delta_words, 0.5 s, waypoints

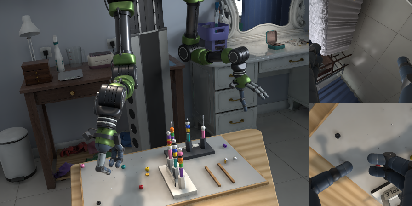R -185 565 882, 1 100 1, 36 -1 93, 23, tips 0 -21 130, 12 19 130, -12 20 131. L 420 602 1429, 38 76 -53, -40 65 64, 126, tips 0 75 145, 12 -74 147, -12 -74 147. Base. Camera 670, -3 37 93, 100 9 0

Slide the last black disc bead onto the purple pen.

R left 42 down 66 near 43 tipnear 1 cw 7t500500500i500500500m500500500 L right 0 tipaway 0 B500500500
